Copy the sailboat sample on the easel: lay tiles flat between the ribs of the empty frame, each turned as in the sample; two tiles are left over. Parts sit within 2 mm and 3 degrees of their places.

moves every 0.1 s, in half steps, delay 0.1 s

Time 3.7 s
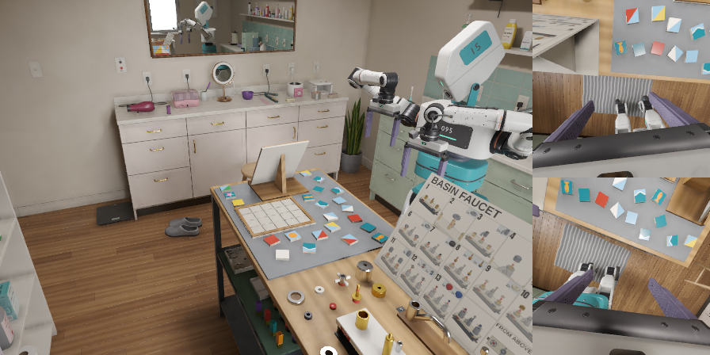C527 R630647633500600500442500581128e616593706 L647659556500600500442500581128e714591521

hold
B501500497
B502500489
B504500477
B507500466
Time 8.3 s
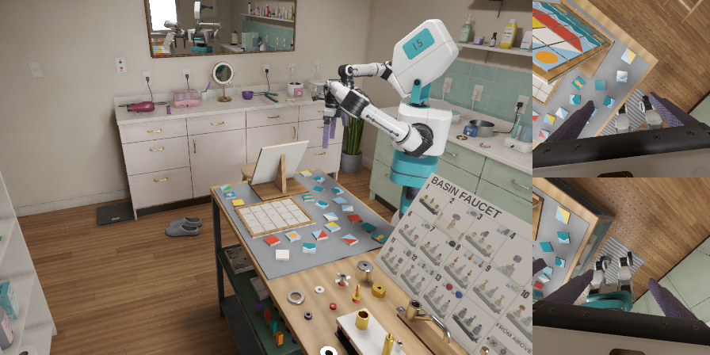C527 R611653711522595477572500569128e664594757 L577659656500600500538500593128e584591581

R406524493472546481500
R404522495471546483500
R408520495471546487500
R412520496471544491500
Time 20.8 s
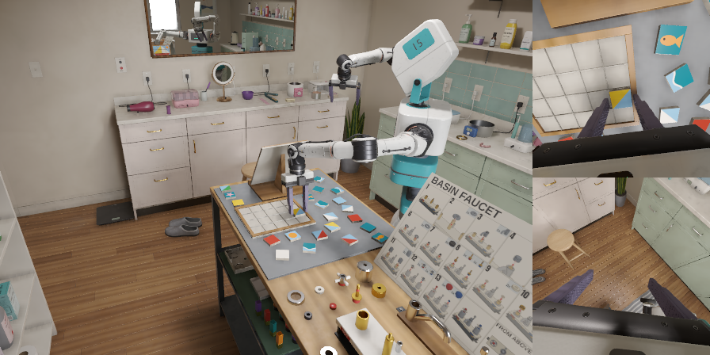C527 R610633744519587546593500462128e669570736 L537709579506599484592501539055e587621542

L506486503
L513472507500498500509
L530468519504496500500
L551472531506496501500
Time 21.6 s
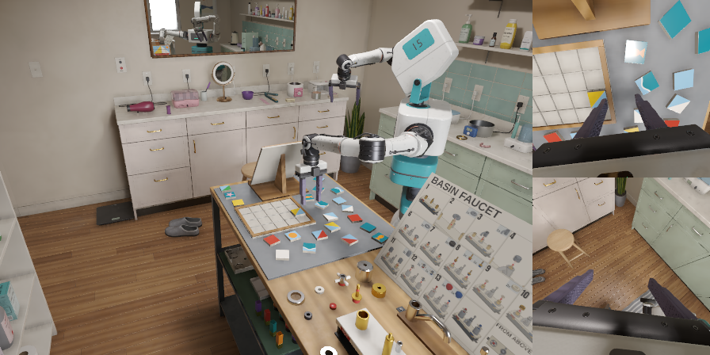C527 R610633744519587546593500462128e669570736 L556700591504599490590501543064e593618534

L599506558510492503500
L595508555508492501500
L584512548508494501500
L567516539508496501500
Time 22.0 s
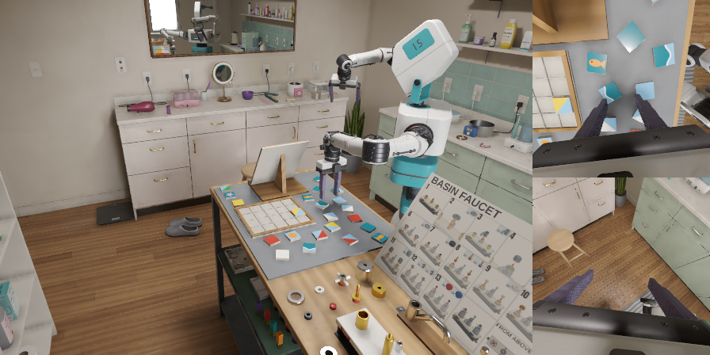C527 R610633744519587546593500462128e669570736 L579702604500600497588501548064e593618534

L546516526
L529512517502498500500
L515508509
L504502502502500498500
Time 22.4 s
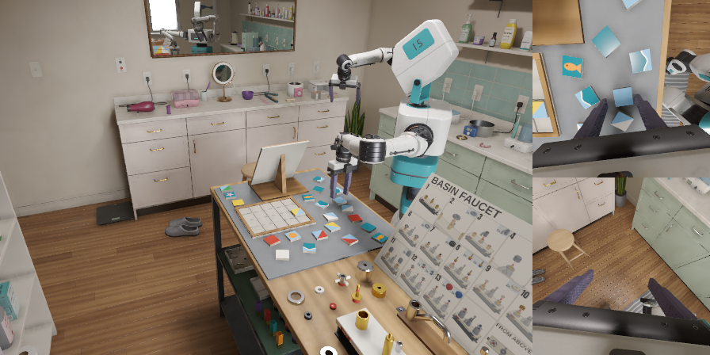C527 R610633744519587546593500462128e669570736 L586705608499600499587501550064e591619536

hold
hold
L500514500
L500528500500502500500
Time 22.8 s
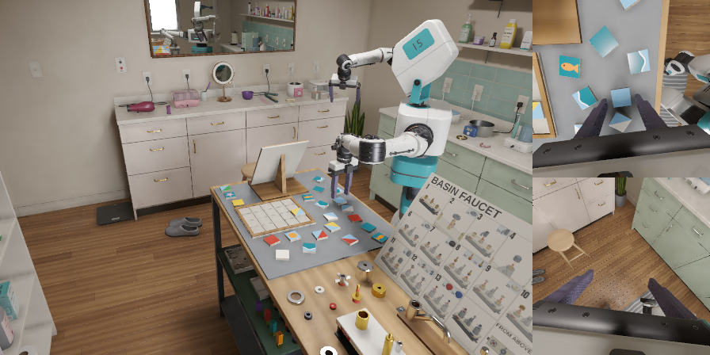C527 R610633744519587546593500462128e669570736 L586705608500600500587500550064e592620536

L500530498e496504504
L500522498
L500510500
hold
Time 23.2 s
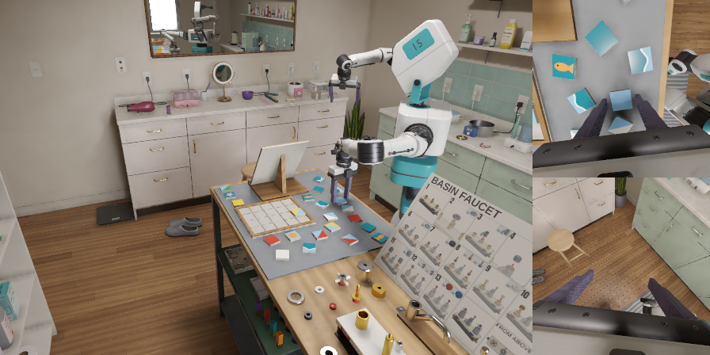C527 R610633744519587546593500462128e669570736 L587711608500600500587500549064e591620536

hold
L500500500500500500475
hold
hold
hold
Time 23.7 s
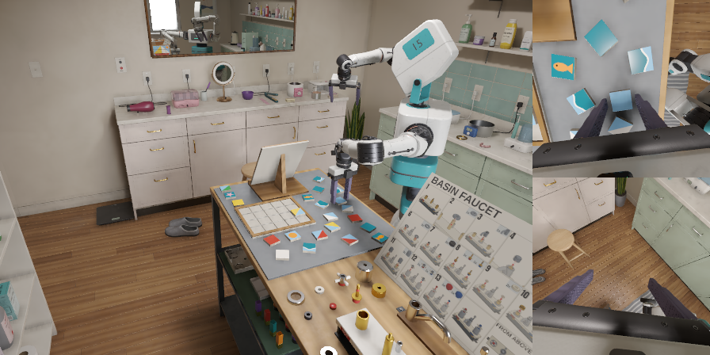C527 R610633744519587546593500462128e669570736 L587711608500600500587500549052e591620536

hold
hold
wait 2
L494482495500500500490
L487464489
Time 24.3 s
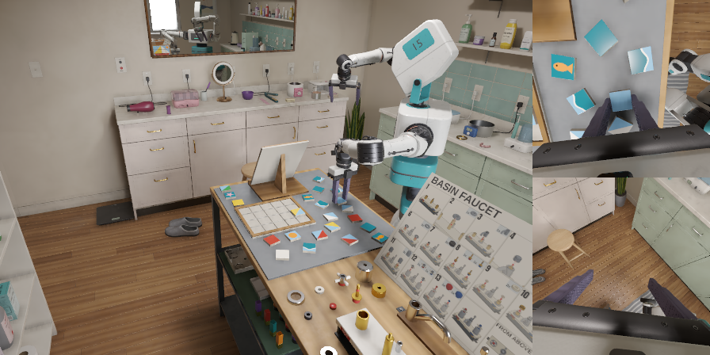C527 R610633744519587546593500462128e669570736 L586709608500600500587500549046e591620536

L472460475500502500500
L454464459500504500500
L435474444500504500500
L422486432500506500500
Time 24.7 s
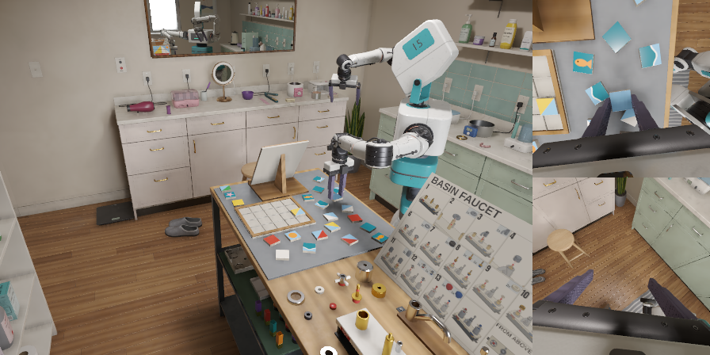C527 R610633744519587546593500462128e669570736 L576701599500600501588499547046e599621528

L413494423498506500500
L409500419498506502500e520502484
L411506421498506502500e511500491
L415508426498506502500
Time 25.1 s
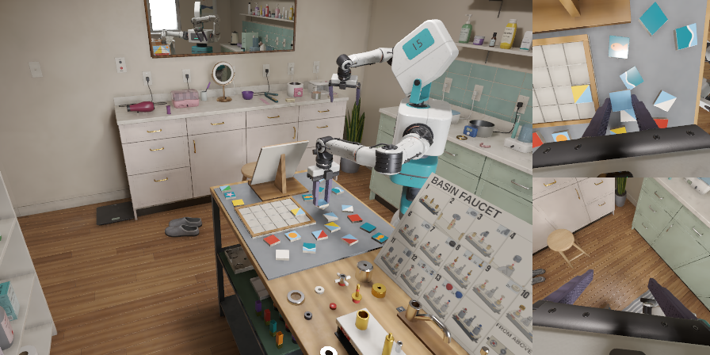C527 R610633744519587546593500462128e669570736 L557701582501600501591499542046e603623524

L426516435498506502500
L439520446498506504500
L455520464
L472516479
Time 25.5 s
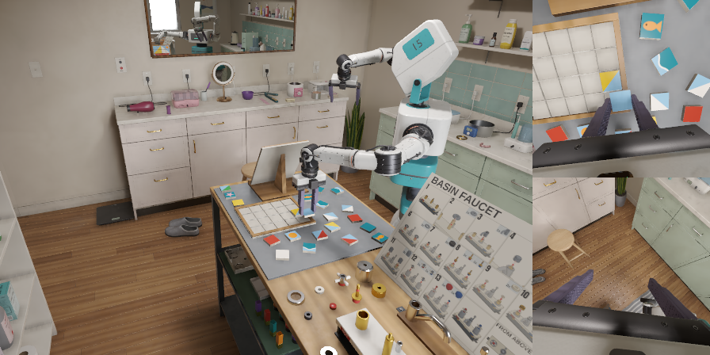C527 R610633744519587546593500462128e669570736 L544705570501600500592499539046e602624525

L487510491
hold
hold
hold
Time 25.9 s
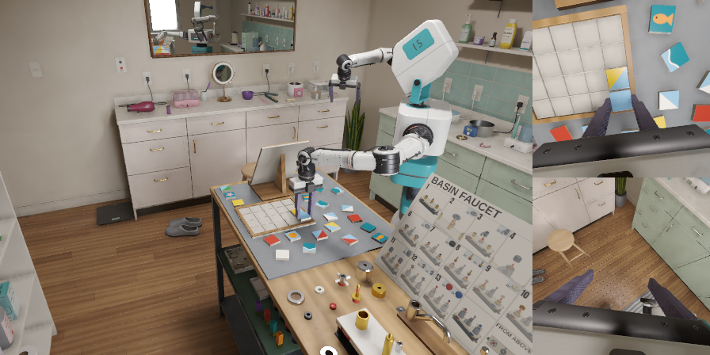C527 R610633744519587546593500462128e669570736 L542706568500600500592500539046e602624525

L500504500
L500510500
L500512500
L500512500
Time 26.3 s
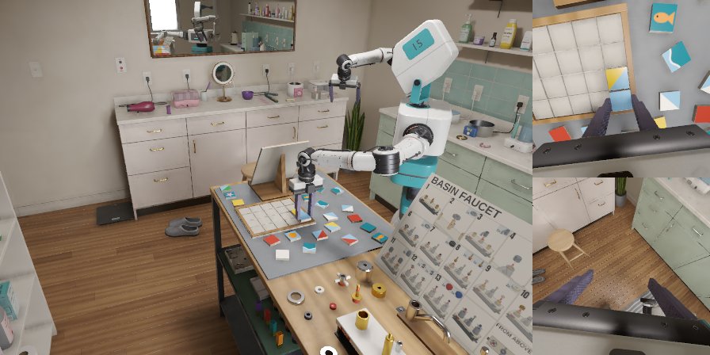C527 R610633744519587546593500462128e669570736 L542708568500600500592500539046e601624525

hold
hold
hold
L502498500
L502496500
